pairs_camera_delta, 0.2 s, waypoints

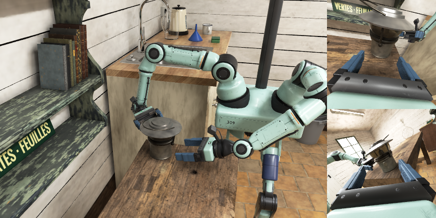R -55 56 1226, 29 25 -92, -88 45 -16, 94. L 76 153 1073, -89 7 44, 38 -40 83, 94. Camera 1401, 1 -90 -44

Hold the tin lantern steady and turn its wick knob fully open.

R: position x=-1 y=-2 z=+1 rotation rx=-0.7 ry=+0.0 rz=-0.1 | L: position x=+35 y=-3 z=-18 rotation rx=+0.1 ry=+0.1 rz=+0.1
